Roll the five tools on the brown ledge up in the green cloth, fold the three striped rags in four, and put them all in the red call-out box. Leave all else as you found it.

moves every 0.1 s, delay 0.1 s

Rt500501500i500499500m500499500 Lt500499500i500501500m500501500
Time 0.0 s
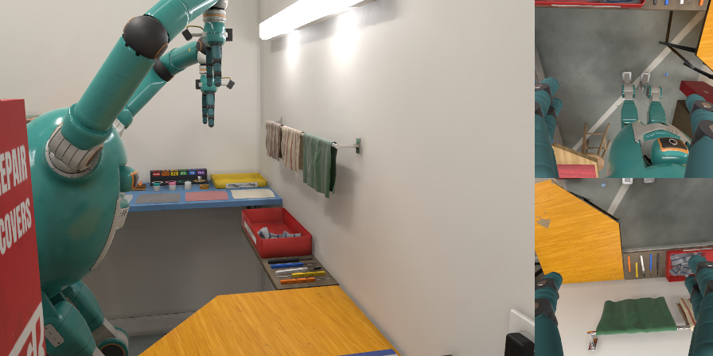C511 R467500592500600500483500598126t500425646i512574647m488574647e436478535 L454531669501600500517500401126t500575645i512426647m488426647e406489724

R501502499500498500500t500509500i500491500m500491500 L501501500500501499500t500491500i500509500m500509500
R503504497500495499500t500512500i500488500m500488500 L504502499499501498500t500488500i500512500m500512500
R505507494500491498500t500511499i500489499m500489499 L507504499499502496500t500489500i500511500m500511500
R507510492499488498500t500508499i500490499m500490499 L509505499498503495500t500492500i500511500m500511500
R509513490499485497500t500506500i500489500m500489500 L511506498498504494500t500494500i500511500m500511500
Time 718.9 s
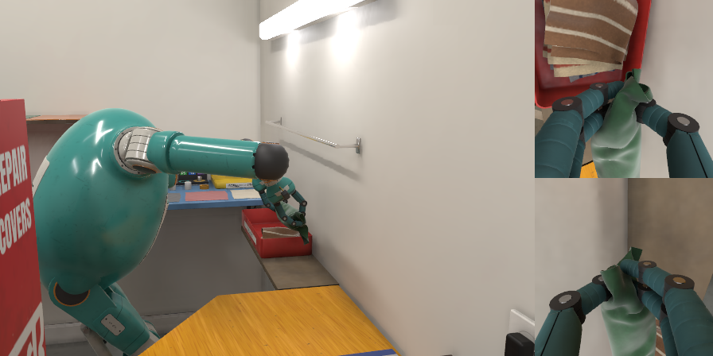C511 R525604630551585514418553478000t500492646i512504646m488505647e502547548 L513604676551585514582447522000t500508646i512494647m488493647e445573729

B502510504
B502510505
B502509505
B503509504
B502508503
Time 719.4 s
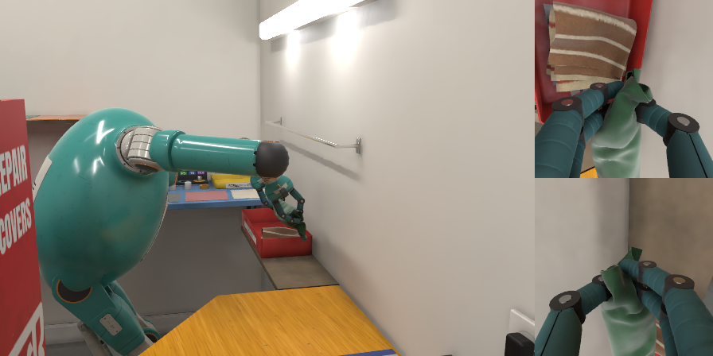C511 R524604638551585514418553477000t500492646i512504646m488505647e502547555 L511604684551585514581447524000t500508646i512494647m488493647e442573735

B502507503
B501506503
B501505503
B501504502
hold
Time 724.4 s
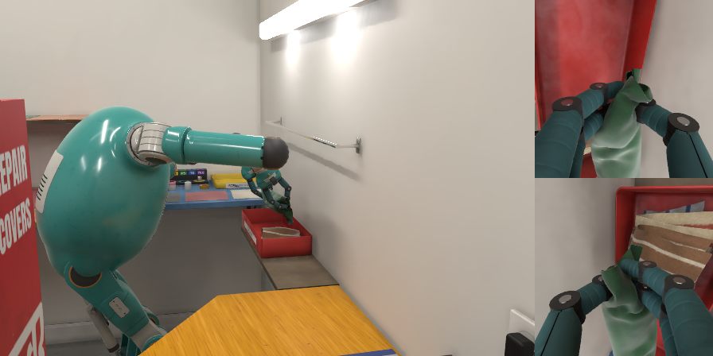C511 R516604686550585517419553474000t500492646i512504646m488505647e504549603 L501604731550585517580447527000t500508646i512494647m488493647e423572773

R496500521500503500500 L501500522500503500500
R496500521500503500500 L501500522500503500500
R497500521500503500500 L501500521499503500500
R497501521500503500500 L501501521499503501500
R496503520500503501500 L501503521500503501500
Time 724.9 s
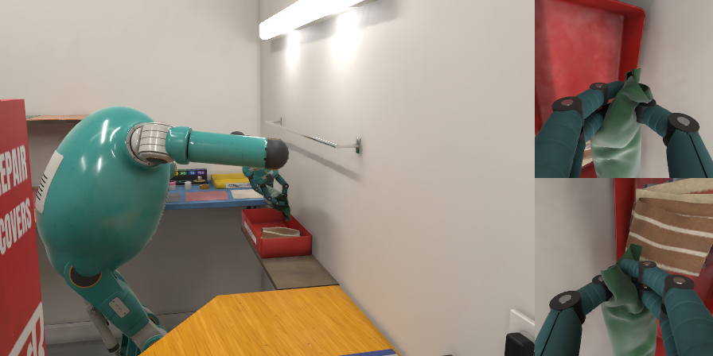C511 R514604698551585514418553478000t500492646i512504646m488505647e505552617 L502604743551585514582447522000t500508646i512494647m488493647e416570780

R496505520500502501500e497501524 L501505521500503501500t500489495i500509496m500508496
R496506519500502501500 L501506521499502501500t500490495i500508496
R497506518500502501500 L501506519499502501500t500489495i500509496
R497506516500502501500 L500506517500502501500t500491496i500508497m500507497
R498505512 L500505513500502500500
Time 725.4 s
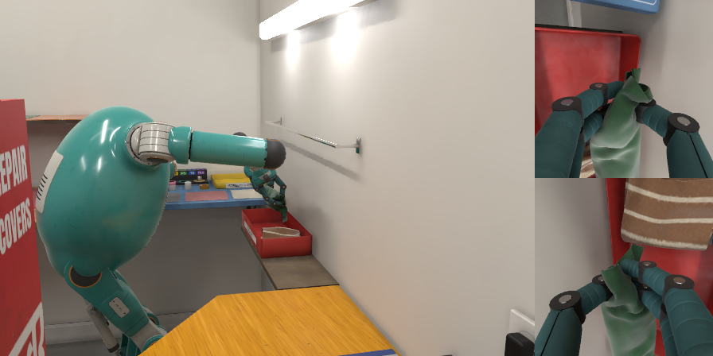C511 R512607707550586511416551481000t500492646i512504646m488505647e503553629 L502606753549586511584449519000t500508646i512494647m488493647e411569784

R498503508500501500500 L500504509500501500500t500493497i500506498m500505498
R499501504 L500502504
Lt500492497i500507497m500506498
R500500500 L500500500t500491496m500507497
Lt500490496i500508497m500508497
Lt500489495i500509496
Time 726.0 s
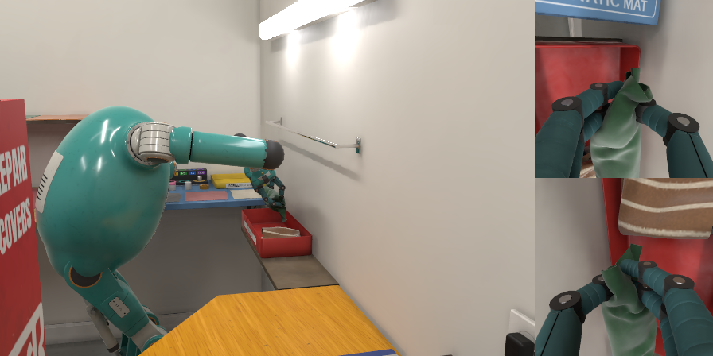C511 R511608711549586510415550483000t500492646i512504646m488505647e502555634 L502608757549586510585450517000t500508646i512494647m488493647e409569786

R500501500 L500501500m500509497
R500503501 L500503500t500488494i500510495m500509496
R501505501 L500505501
R501506501 L501505501i500510496m500509496
R501505502 L501505501
R500505502 L501505501
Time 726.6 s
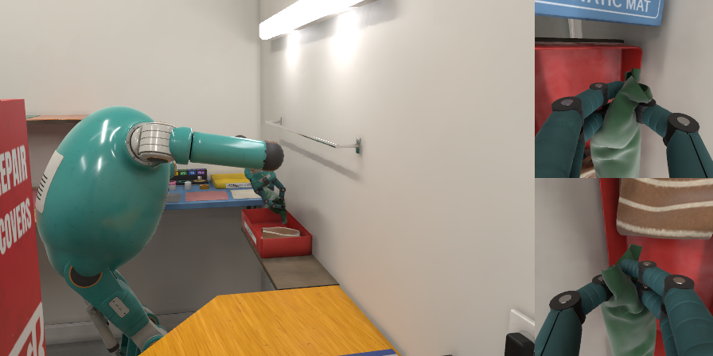C511 R512610712549586510415550483000t500492646i512504646m488505647e502556634 L502610757549586510585450517000t500508646i512494647m488493647e408570785

R500505501 L500506501
R500506501 L500506501
R500506501 L500505501
R500506501 L500505500500501500500
R500505501 L500505500
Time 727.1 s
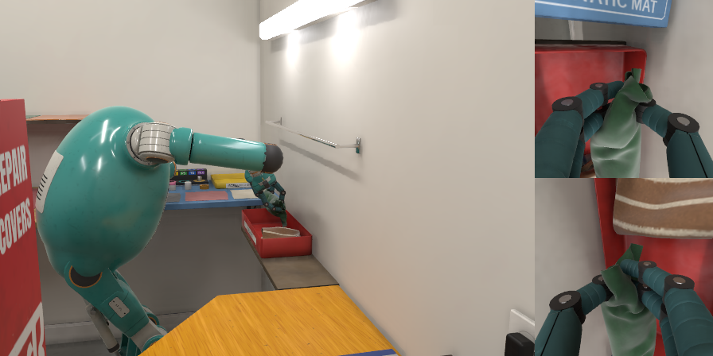C511 R512613712549586510415550483000t500492646i512504646m488505647e501557635 L503613758549586510585450517000t500508646i512494647m488493647e408572785

R500505501 L501505501
R500505501 L501505501
R500506501 L500506500
R500506501500500501500 L500506500
R500505500 L500505501
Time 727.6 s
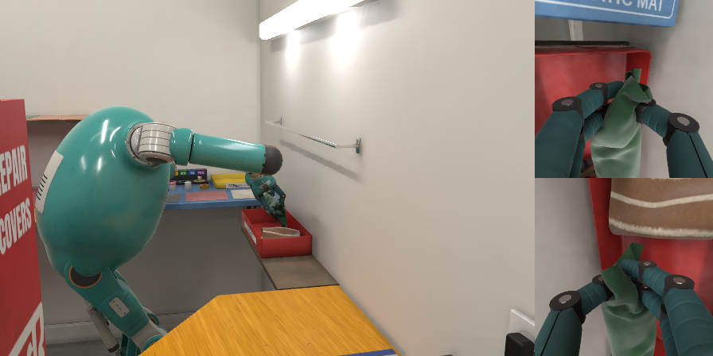C511 R512616713549586510415550483000t500492646i512504646m488505647e501559635 L503616758549587510585450517000t500508646i512494647m488493647e408573785

R500505500 L500505501t500492497i500507498m500506498
R500506500 L500506500t500493497i500506498m500505498
R500506500 L500506500
R500505500 L500505500500500501500i500507497m500506498
R500505500 L500505500t500491496m500507497
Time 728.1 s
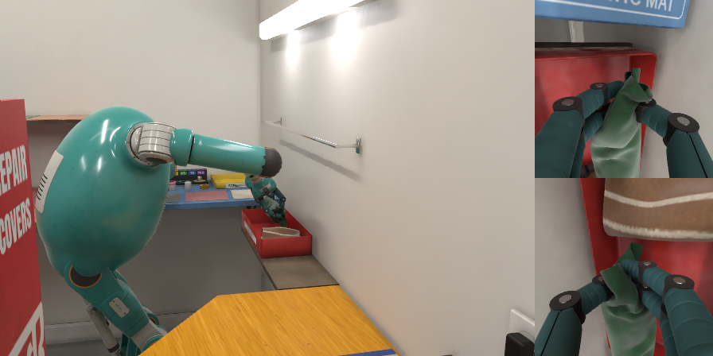C511 R512620713548587510415550483000t500492646i512504646m488505647e500561635 L503619758549587510585450517000t500509646i512494648m488493647e407574784

R500505501 L500505500t500490496i500508497
R500505501500500501500 L499506500500500501500t500489495i500509496m500508496
R500506500 L499506500m500509496
R500506500500500501500 L500506499499500501500t500491496i500507497m500507497
R499506500 L500505500t500493497i500506497m500505498
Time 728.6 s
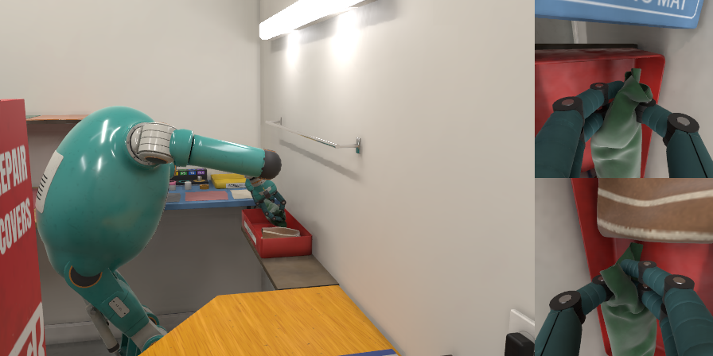C511 R512623713548587510414549483000t500492646i512504646m488505647e500562635 L503623758548587510586452517000t500508646i512494647m488493647e407575784

R499505500500500501500 L499505500500500501500
R500505499499500502500 L499505500500500501500
R500505500 L500505500500500502500m500506498
R499505500500500502500 L500506500t500492496i500507497m500507497
R499506500 L499505500499500502500t500491496i500508497
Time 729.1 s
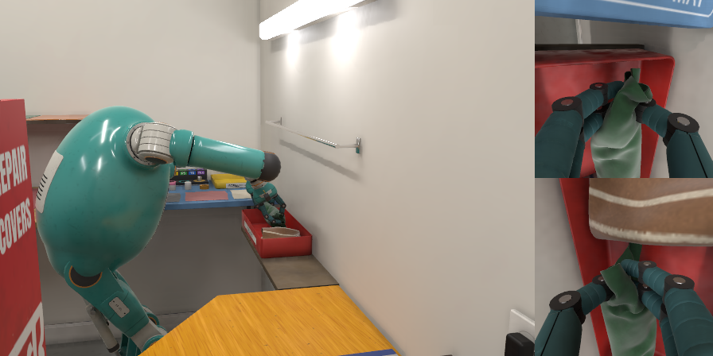C511 R512626713545589509413546482000t500492646i512504646m488505647e499564636 L503626758545589509587454517000t500508646i512494647m488493647e408576783

R500505500500500502500 L499505499499500502500t500490496m500508497
R499505500499500502500 L500505499500500502500t500489495i500509496m500509496
R499505499499500503500 L499506500500500503500t500492496i500507497m500506497
R499506499500500503500 L498505500499500503500t500493497i500506498m500506498
R499505500500500503500 L498504500499500503500i500507497
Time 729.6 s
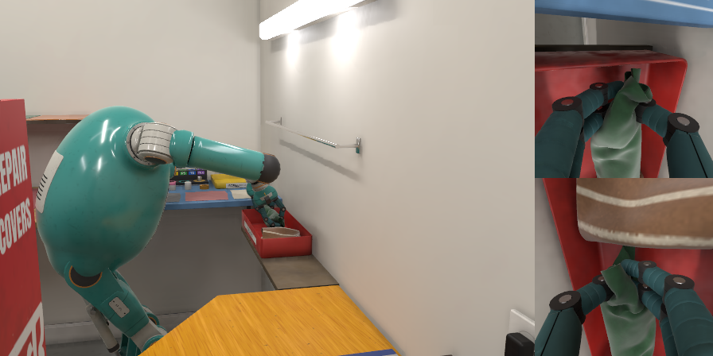C511 R511629713541591508411542482000t500492646i512504646m488505647e499565636 L502629758541591508589458517000t500508646i512494647m488493647e409577782

R498505500499500503500 L498505500499500503500t500492496m500507497
R498504500499500503500 L498505500500500503500t500491496i500508497
R498505500499500504500 L498505499500500504500t500490495i500509496m500508496
R498505500500500504500 L498504499499500504500t500489495m500508496
R497505500500500504500 L498505500499500504500t500488495i500510496m500509496
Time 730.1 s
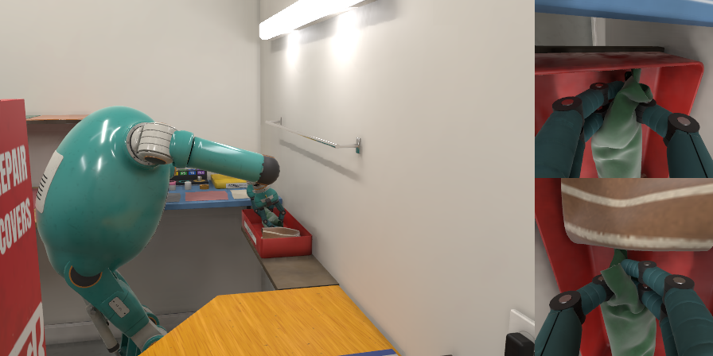C511 R510632713535593507408536482000t500492646i512505646m488505647e499567636 L501631758535593507592464518000t500508646i512494647m488493647e411577781

R498505499499500504500 L498505500499500504500t500492497i500506497m500506498
R498505500499500504500 L499504500499500504500t500493497
R499504500499500504500 L499504500499500504500
R498504500499500504500 L499504500499500504500t500492496i500507497m500507497
R499504500499500504500 L499505499499500504500t500491496i500508497
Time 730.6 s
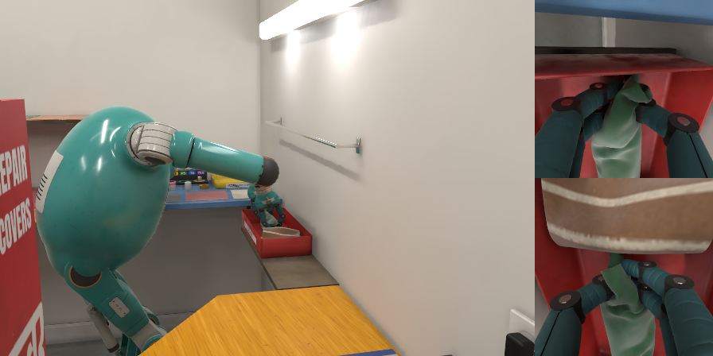C511 R509634713528596506406529481000t500492646i512505646m488505647e498568636 L500634758528596505594471519000t500508646i512493647m488493647e413577779

R499504500499500504500 L499504499499500504500t500490496m500508497
R499504499499500505500 L499504500499500504500
R499504499499500505500 L499504500500500505500t500489495i500509496m500509496
R499504500499500504500 L499504500500500505500i500510496
R499504500500500504500 L499503500499500504500t500488495m500510496
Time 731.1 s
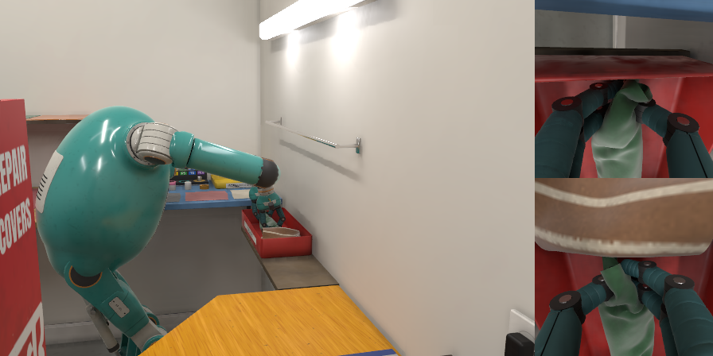C511 R508637712520598504404520481000t500492646i512505646m488505647e498569637 L499637758520598504596480519000t500508646i512493647m488493647e416577777

R499503500500500504500 L499503500499500504500
R500503500499500504500 L500503500499500504500t500488494
R500502500499500504500 L500502500499500503500t500490495i500509496m500508496
R500502500 L500502500500500503500t500493497i500506497m500506498
R500501500499500501500 L500502500500500502500
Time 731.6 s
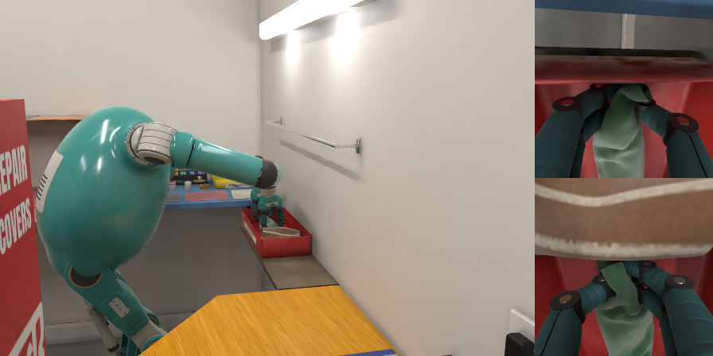C511 R508638712513599503403513481000t500492646i512505647m488505647e497570637 L499638758513599502597487519000t500508646i512493647m488493647e419577775

R500501500500500501500 Lt500493497
hold
R500500500500500500500
R500500500
hold
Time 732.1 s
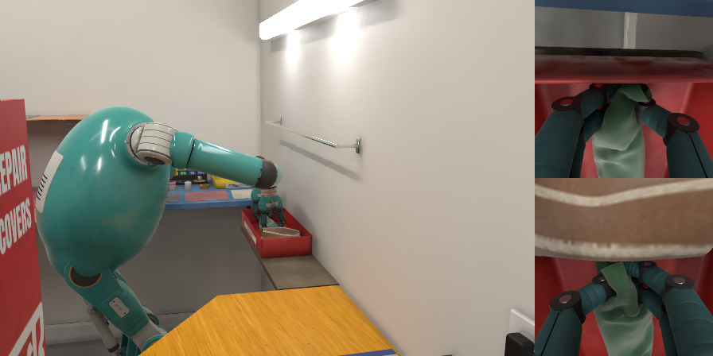C511 R508639712512599503403512480000t500492646i512505647m488505647e497570637 L499638757512599502597488519000t500508646i512493647m488492647e420576774

hold
hold
hold
hold
hold
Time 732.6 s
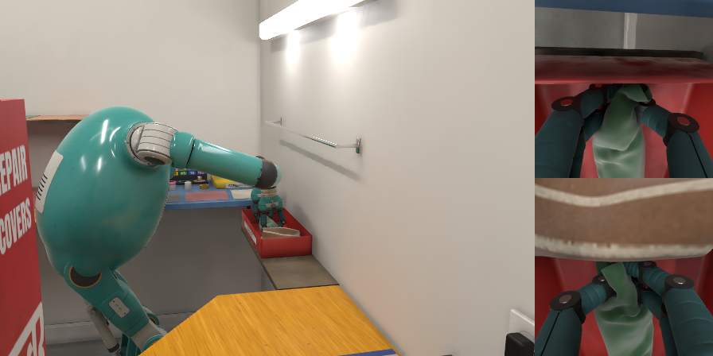C511 R508639712512599503403512480000t500492646i512505647m488505647e497570637 L499638757512599502597488519000t500508646i512493647m488492647e420576774

hold
Rt500520488i500487493m500485492 L500500500500500501500t500497498i500503498m500502498
R500500500500500501500t500501496i500505498m500504497 Lt500510500i500490500m500490500
Rt500480499i500518500m500521499 L500500500500500501500t500523500i500481500m500481500
R500500500499500501500t500478500i500524501m500527500 Lt500523500i500476500m500480500
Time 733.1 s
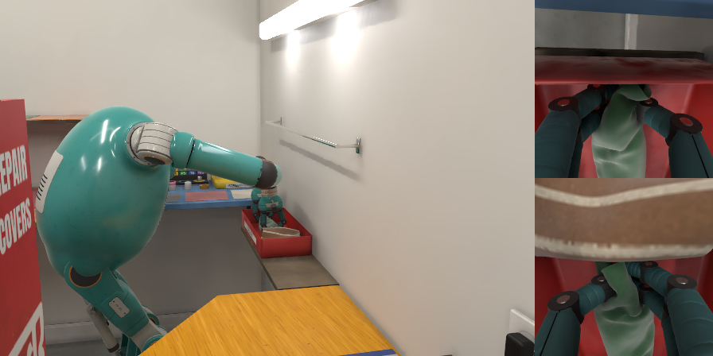C511 R508639712511599503403511480000t500491645i512507645m488507646e497570637 L499639758511599502598489519007t500513646i512489647m488488647e420576774

R500499501499500501500t500474501i500525501m500524501 L500499500500500501500t500518500i500481500m500481500
R500499501500500501500t500487500i500516500m500514500
R500500500500500501500i500508500m500506500 L501499499499500501500t500504500
hold
R500500500500500501500 L501500500500500501500
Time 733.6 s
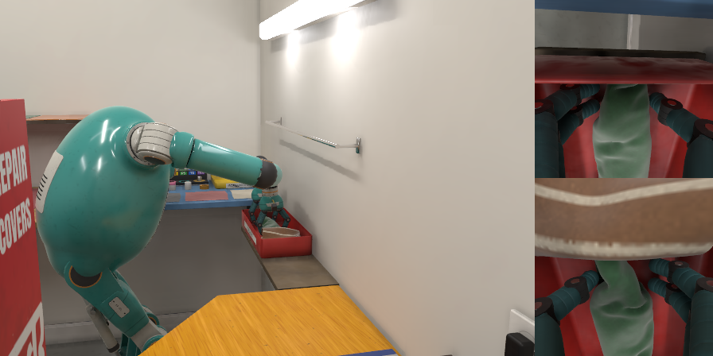C511 R508639712509600502402510480052t500465645i512534647m488533646e497570638 L499638757509600502598491519051t500535646i512467647m488466647e421576773

L500500501
R501499500499500501500 L500500500500500501500
R501499500499500501500
R500499501500500501500 L500500500500500501500
R500500501500500501500
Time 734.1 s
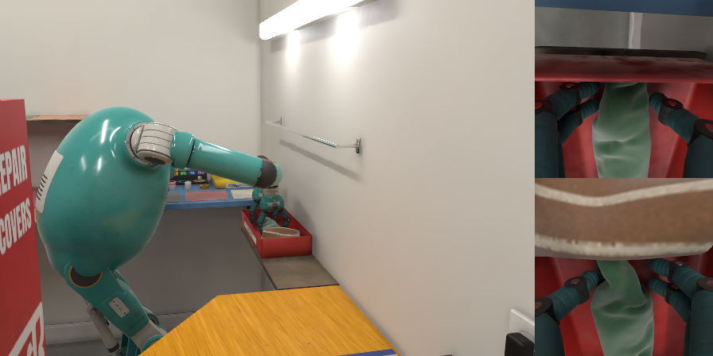C511 R508638712508600501402508480052t500465645i512534647m488534647e497570639 L499638757508600502598492519052t500535646i512467647m488466647e422576773

R500500500500500501500 L500499500500500501500
R500500500500500501500 L500500500499500502500
R500500500500500501500 L500500500
R500500500500500501500
hold
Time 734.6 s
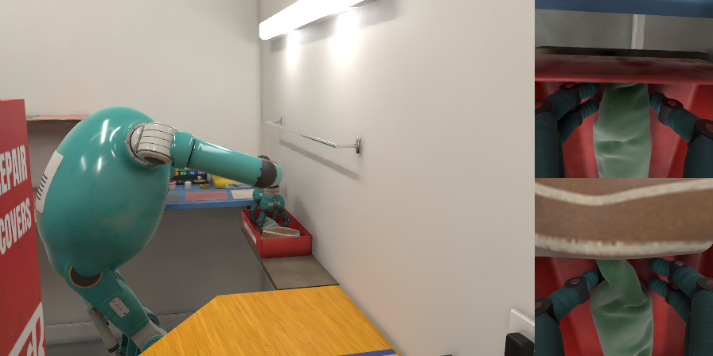C511 R508638713506600501402506480052t500465645i512534647m488534647e496570639 L499638757505600501598495519052t500535646i512467647m488466647e423575772

hold
hold
R501497501 L501497500
R501494501 L501494500
R501491501 L501490500500499500500
R501489500 L501488501
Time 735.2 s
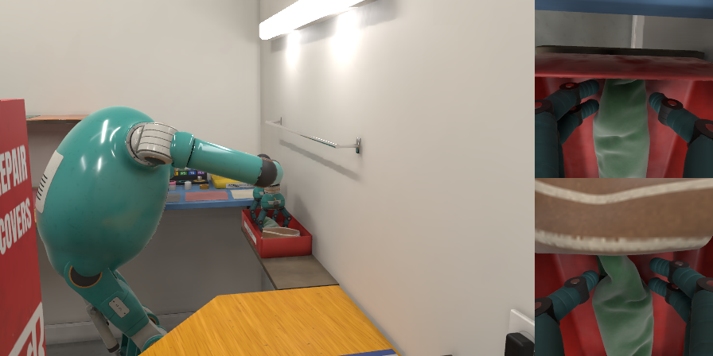C511 R508636713505600501402506480052t500465645i512534647m488534647e497569639 L499636757505600501598495520052t500535646i512467647m488466647e423575772

R501486500 L502485501
R500484500 L501484500
R500483501500500499500 L500484500501500499500
R499484500500500498500 L499484500501500498500
R498484500500499497500 L498484499501500497500
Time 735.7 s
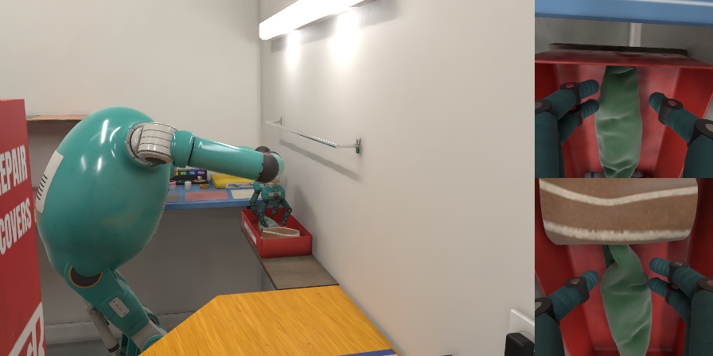C511 R508628713507600501402507481052t500465645i512534647m488534647e498565639 L499628758507600502598493520052t500535646i512467647m488466647e423571774

R498484500501500497500 L498484500500500497500
R498484500501500497500 L498484500500500497500
R498484499501500497500 L497484500501500497500
R497484500501500496500 L496484499501500496500
R496485499500500495500 L496484499501500495500
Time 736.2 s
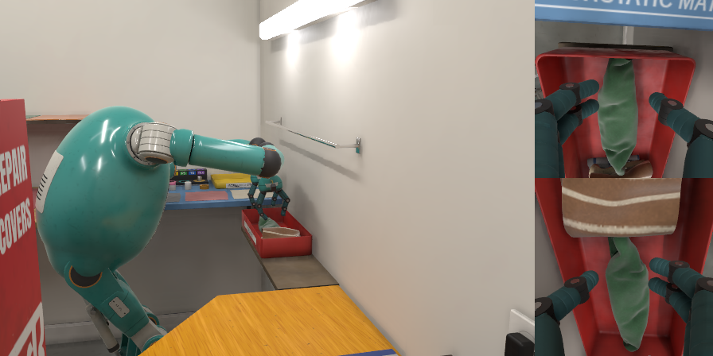C511 R507619713513599503403513480052t500465645i512534647m488534647e500561637 L498619757513599503597487520052t500535646i512467647m488466647e420568778

R495485499500500495500 L496485499501500496500
R494485499501500496500 L495485499501500496500
R494485499501500496500e503489499 L494485499500500496500
R493485499501500496500 L493486499500500496500
R493486499501500496500 L493486499501500496500
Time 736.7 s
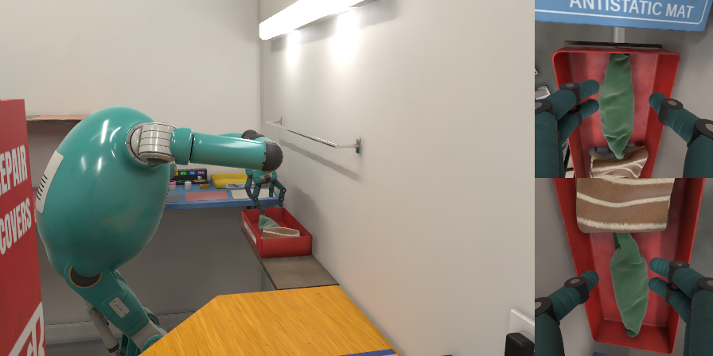C511 R504611712521598504404522481052t500465645i512534647m488534647e501556636 L495611757521598505596478520052t500535646i512467647m488466647e416566782

R494487499501500496500 L494487499501500496500
R495491499500500497500 L495491499500500497500
R496494500 L496494500500500498500
R498497500
hold
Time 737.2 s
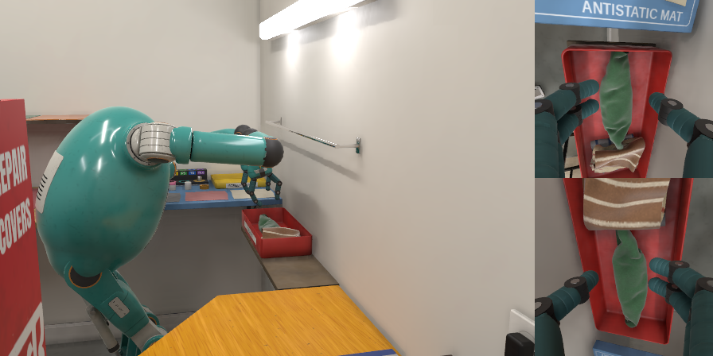C511 R502606712526596505406527481052t500465645i512534647m488534647e501553636 L492605756527596506594472520052t500535646i512467647m488466647e412564786

hold
hold
R497497499500499499500t500492500i500508500m500509500 L496497499t500508500i500492500m500492500
R495494497t500483500i500517500m500517500 L492494499500499500500t500516500i500483500m500484500
R492491494500498499500t500483500i500517500m500517500 L488491499501498499500t500517500i500482500m500483500
R489489493501497498500 L484490497501497499500m500488499
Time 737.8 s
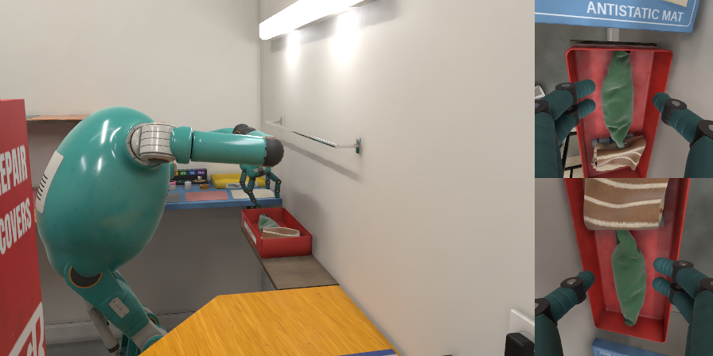C511 R501604711527596505406528480067t500457646i512541647m488541647e502552636 L491604756527596506594472520066t500543646i512459647m488459647e411564786

R488487491501497498500 L481488496500497498500
R487487489500497498500 L479488497500497498500
R486489488500496499500m500501500 L478489497500497499500
R487491488500496500500m500501500 L478490495500496500500
R487491487500497500500 L478490494500496501500
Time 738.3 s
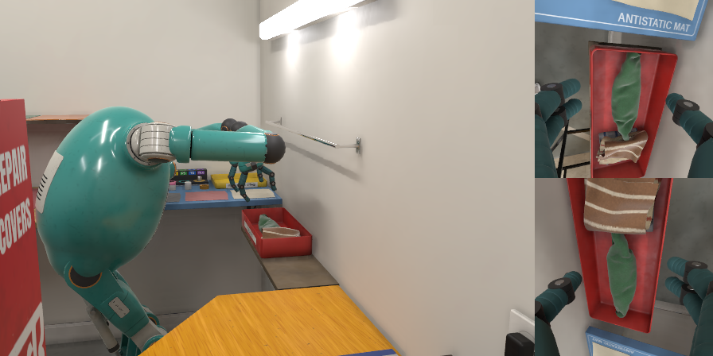C511 R494598706530595509409531474089t500446645i512552647m488552647e503549632 L480598754530595508592469525089t500554646i512448647m488447647e404562791

R487491486500497500500 L478491493500497501500
R487492485500496500500 L478492493500497500500
R487492485499496500500e502487490 L478492492500496500500
R488493484499496500500e502481489 L477493491500496501500e493488505
R488494484500497500500e502485489 L478494489500496501500e493483506
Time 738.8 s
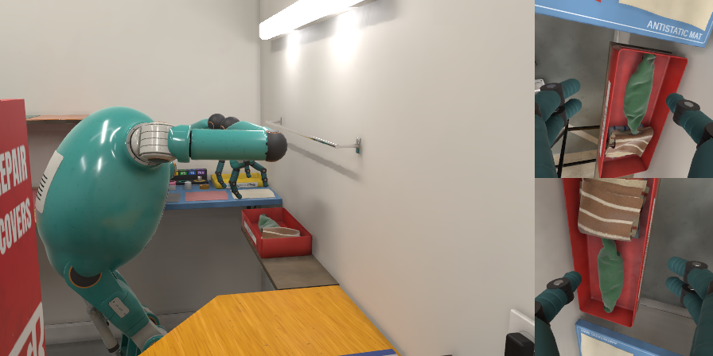C511 R487593699530595511411532468089t500446645i512552647m488553647e504546627 L468593751530595511590469532089t500554646i512447647m488447646e399560793

R488496484500497501500 L479496489500496501500
R490495485500497501500 L482495490500497500500
R492498488499498501500 L485497493
R495499492499498500500 L489498495500499501500
R498499496
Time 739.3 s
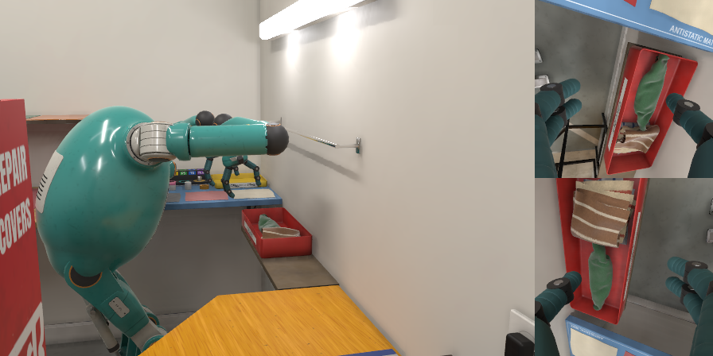C511 R481591691529595512412531463089t500446645i512552647m488553647e505541622 L458591746529595512588468537089t500554646i512447647m488447646e397555795

R499500499500500500500 L499500499
R500500500
hold
hold
hold
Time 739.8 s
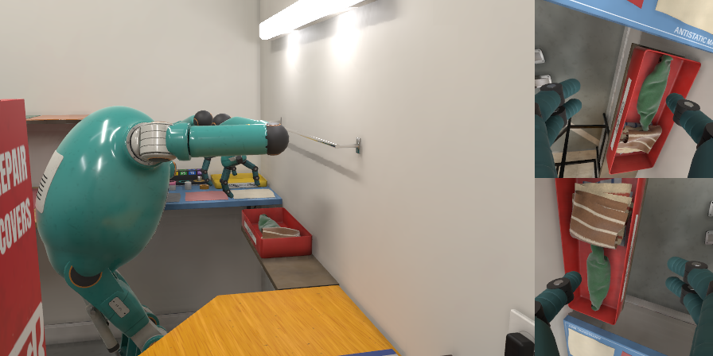C511 R480591689529595512413531462089t500446645i512552647m488553647e505541621 L456590745528595513588469537089t500554646i512447647m488447646e397555795

hold
hold
hold
hold
hold
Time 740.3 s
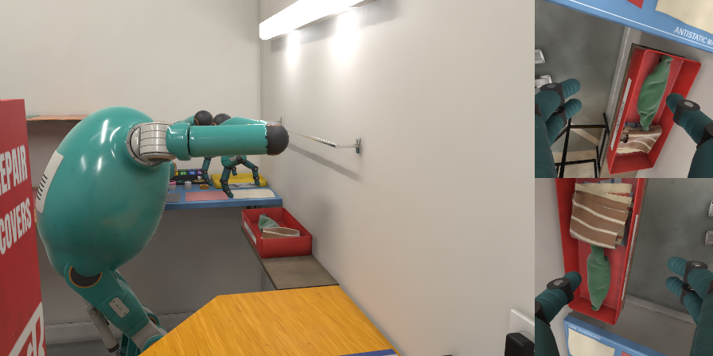C511 R480591689529595512413531462089t500446645i512552647m488553647e505541621 L456590745528595513588469537089t500554646i512447647m488447646e397555795

done
